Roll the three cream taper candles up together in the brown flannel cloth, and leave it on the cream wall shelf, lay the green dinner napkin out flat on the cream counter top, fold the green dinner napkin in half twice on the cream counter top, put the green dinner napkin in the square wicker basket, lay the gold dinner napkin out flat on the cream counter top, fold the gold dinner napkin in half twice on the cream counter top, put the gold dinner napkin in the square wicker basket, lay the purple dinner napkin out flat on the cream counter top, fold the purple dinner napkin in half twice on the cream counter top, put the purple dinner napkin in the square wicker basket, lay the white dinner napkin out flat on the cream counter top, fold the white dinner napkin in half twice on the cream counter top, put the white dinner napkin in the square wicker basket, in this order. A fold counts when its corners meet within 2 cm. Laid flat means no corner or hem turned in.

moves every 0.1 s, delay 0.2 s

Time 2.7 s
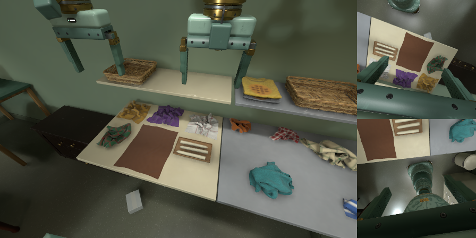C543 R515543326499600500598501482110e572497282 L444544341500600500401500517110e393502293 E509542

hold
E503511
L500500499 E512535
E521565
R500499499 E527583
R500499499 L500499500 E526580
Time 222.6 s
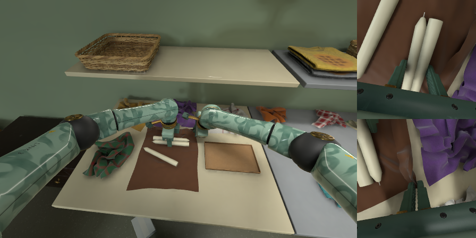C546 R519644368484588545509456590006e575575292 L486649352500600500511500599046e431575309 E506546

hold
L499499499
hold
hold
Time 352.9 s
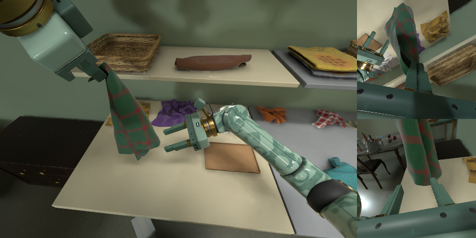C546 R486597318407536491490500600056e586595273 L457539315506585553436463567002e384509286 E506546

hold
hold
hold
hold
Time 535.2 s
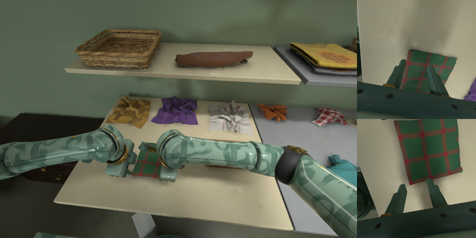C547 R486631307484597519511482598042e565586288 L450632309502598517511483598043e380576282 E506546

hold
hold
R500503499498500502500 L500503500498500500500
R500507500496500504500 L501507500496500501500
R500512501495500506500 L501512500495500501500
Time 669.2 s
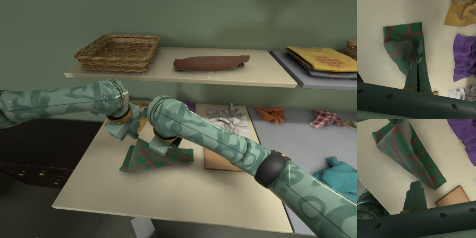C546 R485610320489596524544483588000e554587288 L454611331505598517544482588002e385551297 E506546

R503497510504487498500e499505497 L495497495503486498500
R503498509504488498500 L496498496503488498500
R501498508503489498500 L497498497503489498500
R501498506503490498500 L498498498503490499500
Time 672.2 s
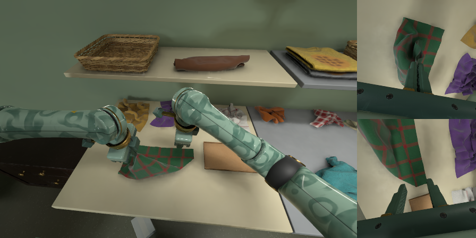C546 R500612329490597522510479597042e563590286 L455619316502598521510479597002e383555295 E506546

R508510505496501498500 L508530473495500500500
R506510505497500498500 L508530474495500500500
R505511504497500498500 L507528477496500500500
R505511504497500499500 L506523481496500500500
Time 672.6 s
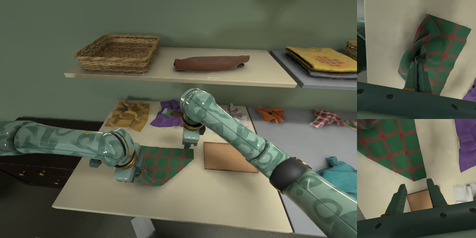C546 R506617331494599515510485598042e565590285 L458632305501599515510485598002e387564296 E506546

R505511505497500499500 L504518485497500500516
R504512505497500498500 L503512490
R503512505497500498500 L502507494500500500518
R503511504497500499500 L501504497
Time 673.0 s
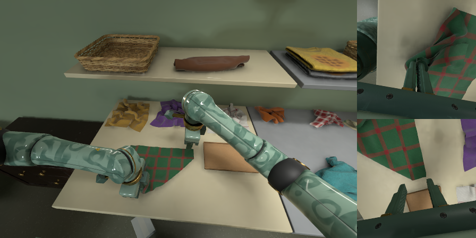C546 R508622333496599511510490599042e564591285 L460643297501600509510491599018e390571295 E506546

R504510504497500499500 L500503498500500500503
R503510504497500499500 L500500498
R503509504497501499500 L500498499500500500503
R502508503498501499500 L500495500
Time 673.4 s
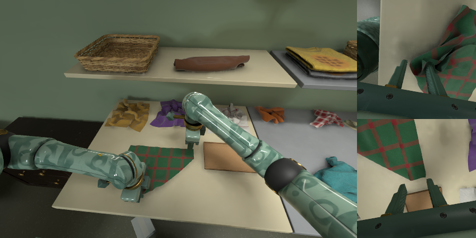C546 R510628335498600505510495599042e562591285 L461645295501600509510491599039e391573295 E506546

R502508502498500499500 L500492500
R501507501 L498484503499500500500
R501505500499500499500e495503498 L496475508
R501505500 L493467514499500500500
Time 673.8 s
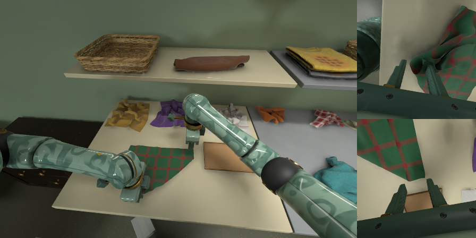C546 R511632337499600501510499599042e560591285 L461643295501600509510491599042e391572295 E506546

R501505500 L491462518498500500500
R501503500 L489466521498500501500
R501503500 L488475523498500501500
R500504500 L487487526498500501500
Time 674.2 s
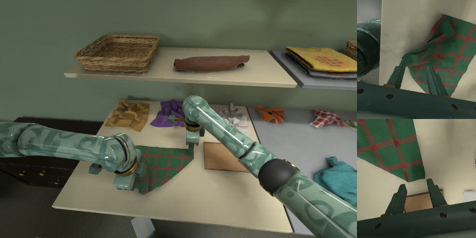C546 R511634337500600500510500599042e559592284 L458630301501600507510493599042e387562296 E506546

R500504500 L486496529498500500500
R500503499 L484500533498500500500
R500503499 L482502535
R500503500 L482502536499500500500
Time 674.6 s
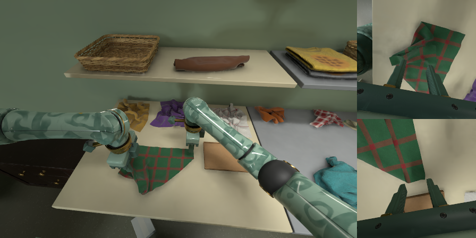C546 R511636337500600500510500599042e559592284 L453623312501600504510496599042e383556295 E506546

R500502500 L483503535498500500500
R500502500 L485504533
R501502499 L487506529500500501500
R501501499 L489515524500500501500
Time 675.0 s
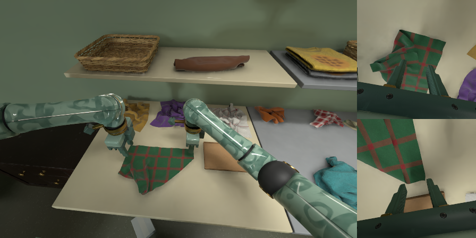C546 R511637337500600500510500599042e559593284 L445624328501600500510499600042e383556294 E506546

R500501500 L492524521
R500501500 L494528516
L496526511
L498516505
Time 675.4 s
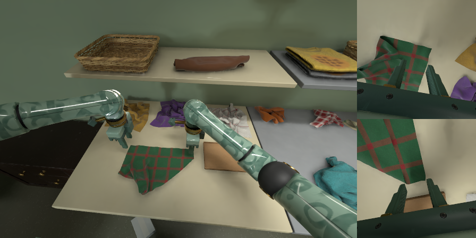C546 R512638337500600500510500599042e559593283 L440631339500600499510501599042e386559296 E506546

L499505501
hold
hold
R500502500 L500502499
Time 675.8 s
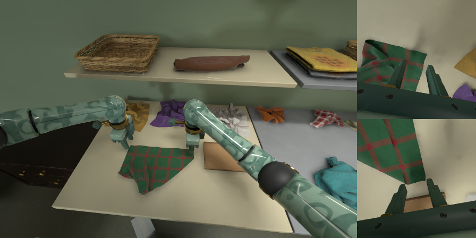C546 R512638337500600500510500599042e559593283 L439638342500600500510500599042e388563297 E506546

R500505500 L500505500
R500508500 L499509500
R501510500 L498512501
R501513500 L498514501
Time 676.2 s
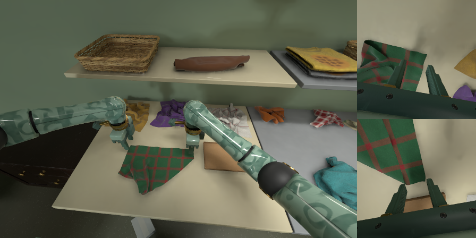C546 R512639337500600500510500599042e558593283 L439639342500600500510500600042e388563297 E506546

R501514501 L498514501
R500513500 L499513500
R500511500 L499511501e502502501
R500510500 L500510500
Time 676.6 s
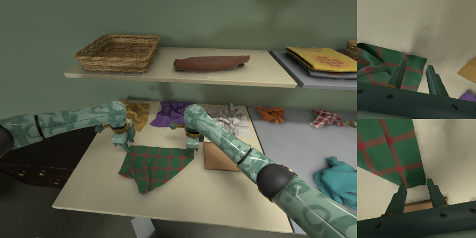C546 R512645338500600500510500599042e558595282 L438645343500600500510500599042e389566296 E506546

R501509500 L500508500
R500507499 L500507499
R500504499 L500505499
R500502500500500500497
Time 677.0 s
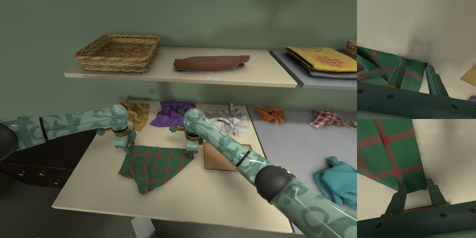C546 R512649338500600500510500599042e557596281 L438650343500600500510500599042e390568297 E506546

L500501500500500500497
L500501500500500500496
hold
R500502500500500500493 L500501500500500500496
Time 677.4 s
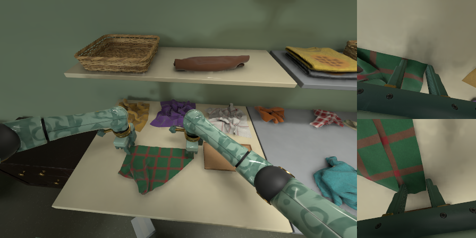C546 R512650338500600500510500600039e557596282 L438651343500600500510500599039e391568297 E506546

hold
hold
R501502500500500500496 L500501500500500500494
hold
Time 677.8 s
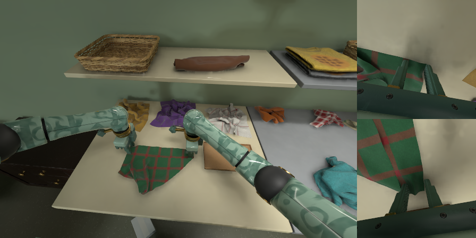C546 R512650338500600500510500600032e557596282 L438651343500600500510500599034e391568297 E506546

hold
R501502500500500500494 L499501500500499500495
hold
L500501500500500500500
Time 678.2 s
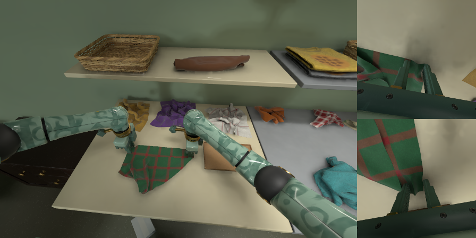C546 R512650338500600500510500600028e557596282 L438651343500600500510500599028e391568297 E506546

R501502500500500500495 L500501500500500500494
hold
hold
R501502500500501500494 L499501500500500500495
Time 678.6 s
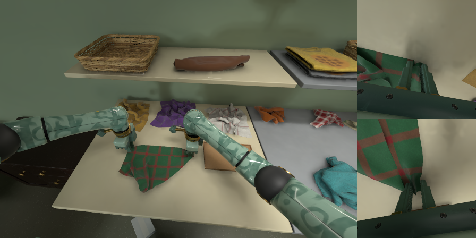C546 R512650338500600500510500600018e557596282 L438651343500600500510500600017e391568297 E506546

hold
hold
R501502499500500499497 L500501500500500500496
R501502499500500499497
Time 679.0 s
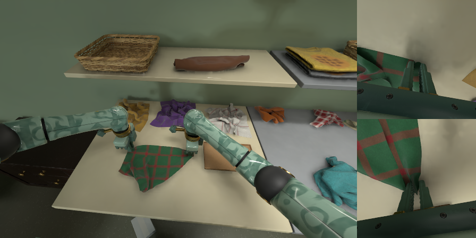C546 R512650338499600500510500599012e557596282 L438651343500600500510500600012e390568297 E506546

R501502500500500500500
R501502500500500500495 L500501499500500500495
R501502500500500500495
hold
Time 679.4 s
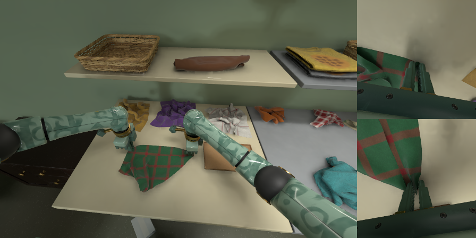C546 R512650338500600500510500599010e557596282 L438651343500600500510500600008e391568297 E506546

hold
hold
L499501500
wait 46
R502496499 L499496500
R503490498 L498489500
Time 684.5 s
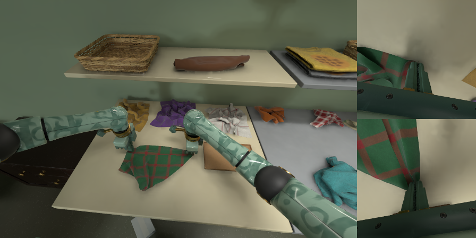C546 R512650338500600500510500599002e557596282 L438651343500600500510500600002e390568297 E506546

R503482498 L498482501
R503476498 L498477500
R502473497502500500500 L499473499502500500500
R501472496503500499500 L499471498503500500500
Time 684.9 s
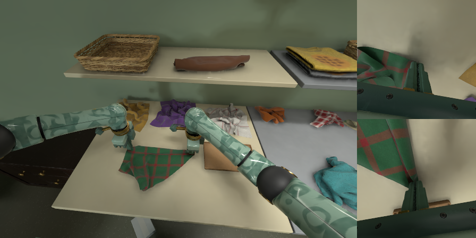C546 R513646337500600500510500599002e559595281 L437647343500600500510500600002e389566296 E506546

R500469495504500499500 L500468496504500499500
R500467495505500499500 L499466494505500499500
R501464494506500499500 L499464493506500500500
R500463494506500499500 L499463493506500500500
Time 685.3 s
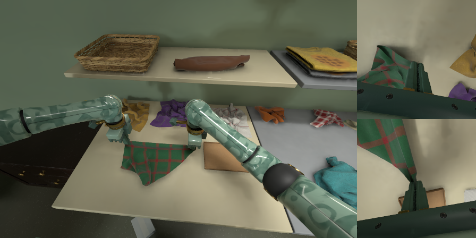C546 R513634336500600505510495599002e562594283 L437634342501600505510495599002e384560294 E506546

R500463495506500500500e515479513 L500463494506500500500
R500464496506500499500e516474515 L500463496506500500500
R501464497506500499500e514470516 L500463497506500500500
R501464499506500499500e514465516 L499464498506500499500
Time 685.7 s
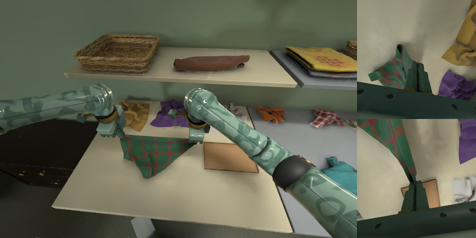C546 R513618334501599515510485598002e568588287 L437618340502599514510486599002e378553291 E506546

R500463499506500499500 L499464499507500499500
R500463499506500499500 L500464499507500500500
R501464500506500500500 L500464499507500500500
R501465500507500500500 L500465500507500499500
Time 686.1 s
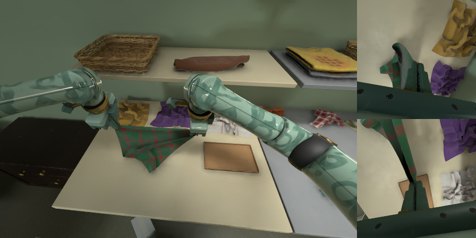C546 R513602333502597524510475596002e574574293 L437603339503597524509476597002e375547287 E506546

R501467500507500499500e506465508 L500467501507500500500
R500469501506500499500 L500468501507500500500
R500470503506500499500 L500470502507500500500
R501470503507500499500 L500471503507500499500
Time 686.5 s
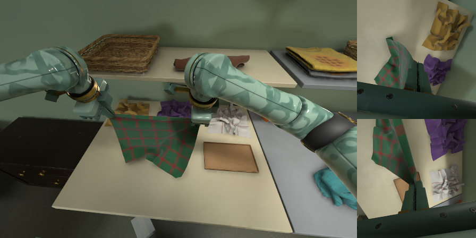C546 R513587333503594534509465593002e577560297 L437588339503594534509466593002e373542285 E506546

R501470505508500499500 L500470505507500499500
R501471506508500499500 L500470506508500499500
R501473507507500500500e500486501 L501474506508500500500
R501476507507500500500e499490501 L501477506507500500500
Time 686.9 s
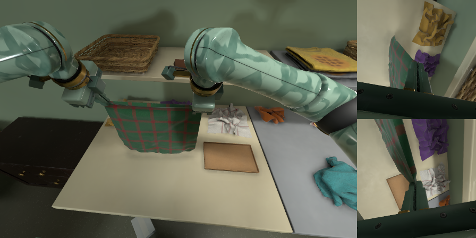C546 R513574335504590544509456589002e577549298 L437575341505590544509456589002e372538284 E506546

R501482506507500499500e498490501 L501482506506500500500
R501488504506500499500e500491500 L500487505505500499500
R500493503e503491499 L500493503504500499500
R501497502502500500500e502493499 L500497501
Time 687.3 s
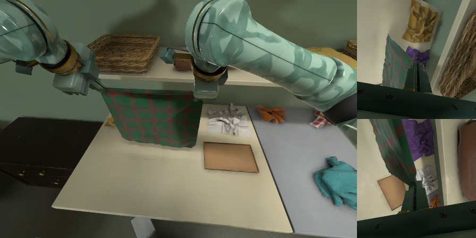C546 R513564337505584553508446584002e577543299 L438564343505585553509447584002e372536284 E506546

R501499501 L500499501501500500500
R501499501 L500499501501500500500
R500499501501501500500 L500499501
hold
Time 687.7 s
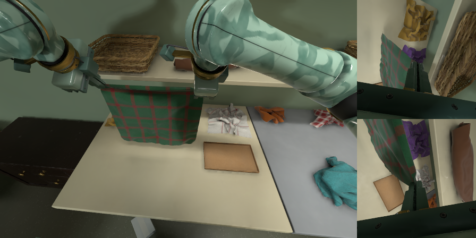C546 R513562339505582556508443582002e578541299 L438563345506583556508444582002e372536283 E506546

hold
hold
hold
hold
